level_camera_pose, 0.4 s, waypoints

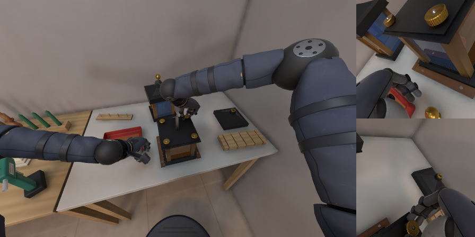R 41 409 429, -1 100 0, 74 1 68, 19, tips 15 28 125, 24 62 125, 6 63 125, -10 43 56, -22 41 51. L -160 512 279, 0 100 0, -26 0 -97, 40, tips 15 -19 124, 24 -74 125, 6 -74 125, -10 -40 66, -21 -39 60. Base. Head 0 45. Camera 589, 0 71 71, 100 0 0
R510602357499600500574501568019t500500500i500500500m500500500r500500500l500500500 L460628320500600500474500403040t500500500i500500500m500500500r500500500l500500500 B500500500 E500500

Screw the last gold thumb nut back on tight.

R510602357499600500599501490004t501505499i499497499m500499499r500499502l501499503 L460628320500600500474500403039
